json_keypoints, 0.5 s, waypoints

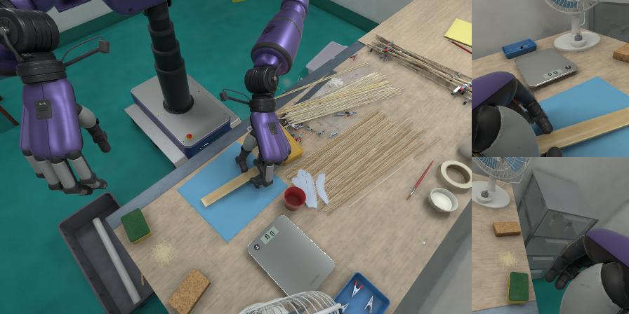R 692 -608 231, 3 9 -100, 79 -62 -3, 88, tips 26 25 218, 37 139 219, 7 139 219, -22 140 212, -48 143 191. L 907 -247 6, -4 -43 -90, -99 14 -2, 13, tips 29 -54 195, 30 -109 197, 11 -79 109, -17 -75 98, -39 -74 89. Camera 1225 -600 866, -40 37 -84, 67 74 0
{"right": {"points": [688.5, -618.5, 350.3, 649.5, -574.5, 232.6, 734.3, -641.2, 229.1], "thumb": [26.4, 24.8, 217.6], "index": [36.6, 139.0, 219.4], "middle": [7.0, 138.8, 219.0], "ring": [-21.7, 140.1, 212.4], "little": [-48.1, 143.2, 191.4]}, "left": {"points": [911.7, -195.4, 114.1, 890.3, -244.6, 5.4, 923.3, -249.3, 6.2], "thumb": [29.4, -54.2, 195.0], "index": [30.5, -108.8, 197.3], "middle": [11.0, -78.7, 109.4], "ring": [-17.3, -75.2, 98.3], "little": [-38.6, -73.7, 89.2]}}

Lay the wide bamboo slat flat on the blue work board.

{"right": {"points": [688.7, -618.6, 349.9, 649.8, -574.7, 232.2, 734.4, -641.2, 228.7], "thumb": [26.5, 24.8, 217.7], "middle": [7.1, 138.7, 219.0], "ring": [-21.7, 140.3, 212.5], "little": [-48.3, 143.0, 191.3]}, "left": {"points": [911.4, -195.9, 112.4, 888.3, -244.5, 3.5, 925.4, -249.8, 4.5], "thumb": [29.7, -50.6, 195.3], "index": [30.1, -112.3, 197.8], "middle": [11.0, -78.7, 109.3], "ring": [-17.6, -75.7, 97.9], "little": [-37.8, -73.7, 89.3]}}
